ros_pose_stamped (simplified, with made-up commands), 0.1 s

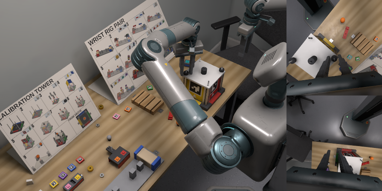R 382 -340 257, 0 0 -100, -11 99 0, 34. L 543 -129 162, 0 0 -100, 52 85 0, 34. Base. Camera -248 848 1275, 53 -46 -71, -68 -73 -3
right_pose: {position: {x: 0.3817, y: -0.3395, z: 0.2573}, orientation: {x: -0.054, y: 0.999, z: 0.002, w: 0.001}}
right_gripper: {position: 0.0342}
left_pose: {position: {x: 0.5430, y: -0.1293, z: 0.1618}, orientation: {x: -0.271, y: -0.963, z: -0.001, w: 0.002}}
left_gripper: {position: 0.0343}
base: {forward: 0.0000, left: 0.0000, turn_left: 0.000}

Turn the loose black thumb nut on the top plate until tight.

right_pose: {position: {x: 0.3817, y: -0.3394, z: 0.2573}, orientation: {x: -0.054, y: 0.999, z: 0.002, w: 0.001}}
left_pose: {position: {x: 0.5429, y: -0.1296, z: 0.1618}, orientation: {x: 0.045, y: -0.999, z: 0.000, w: 0.003}}
base: {forward: -0.0002, left: 0.0001, turn_left: 0.000}
